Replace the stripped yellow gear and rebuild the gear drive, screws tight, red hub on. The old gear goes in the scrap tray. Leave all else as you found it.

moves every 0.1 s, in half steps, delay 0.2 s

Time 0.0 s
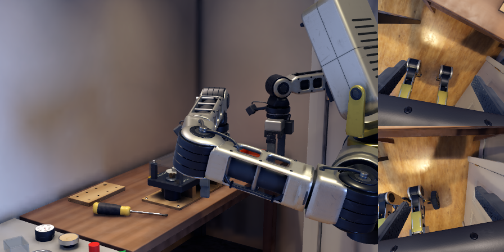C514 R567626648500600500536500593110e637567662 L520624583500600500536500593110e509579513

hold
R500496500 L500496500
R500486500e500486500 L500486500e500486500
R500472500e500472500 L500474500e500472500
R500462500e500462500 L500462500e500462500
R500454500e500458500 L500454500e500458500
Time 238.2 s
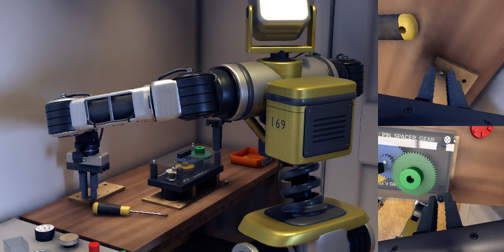C514 R525624673500600500525500597013e597564682 L434649634500600499407500536008e436575565

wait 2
R500484500 L500486500
R495468503500502500500 L502470499500498500500
R466462521500512500500 L513456501502486499500
R436466540500522500503 L529450499500472500500
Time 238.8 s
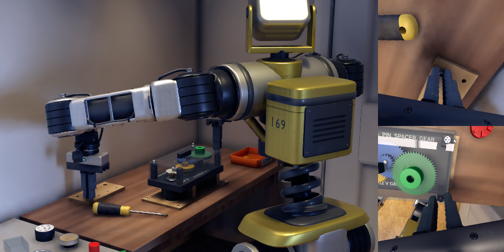C514 R525622673500600500525500597013e597563682 L434647634500600499407500536008e436574564

R422476548500526500500 L555450498500446500500
R424490549500526500500 L584452496500422500500
R450510532500516500500 L596452495499410498500e500486508
R481526513 L600452494499406498500e500482515
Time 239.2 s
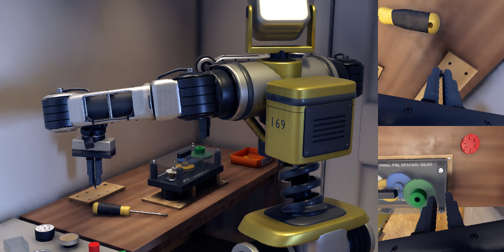C514 R512616682500600500540500591016e582560680 L443636633500600500400500505008e435570563

R497522505 L600452494499406498500e502486522
L598454495498406499500e506494531
L596454495498404499500e511496543
R500502500 L596456495500402500500e512490546
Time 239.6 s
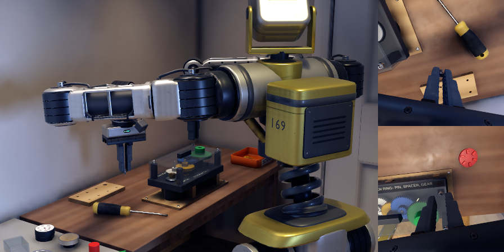C514 R507619685500600499545501590016e579562679 L465625632500600500420500439008e435568567

L594462496500408500500
L590470497499416498500
L578484496499424498500
L564498498500436500500
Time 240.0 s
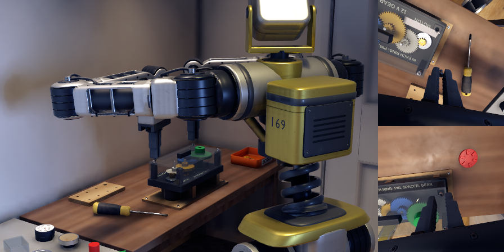C514 R507619685500600500544500590016e579562679 L486616631500600500478500402008e439566578

L539516498500462500500
L514528498499486498500
L502522499
hold
